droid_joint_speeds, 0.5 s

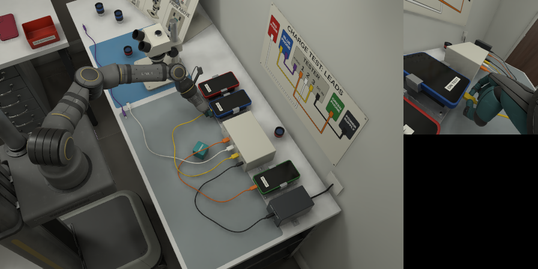R joints -59 97 -73 65 44 54 111, 598 94 37, 37 -1 -93, 2 -100 2, 1, tips 12 31 90, 15 51 93, 5 38 53. Torso joints 585. Base. Camera 215 -638 1300, 22 45 -87, 90 -43 0

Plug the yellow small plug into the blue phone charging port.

[0.00, -0.01, -0.01, -0.01, -0.01, 0.01, 0.00, 1.00, 0.000, 0.000, 0.000, 0.000, 0.000, 0.000, 0.000, 0.000, 0.000, 0.000, 0.000, 0.000, 0.000]
